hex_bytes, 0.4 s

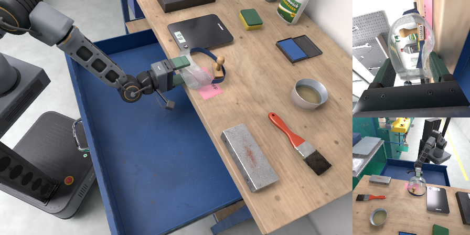R 53 595 534, 90 -1 43, 0 100 1, 70. Camera 793, 4 86 51, 100 -5 0

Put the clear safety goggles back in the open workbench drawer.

7FC7E568E800800800413
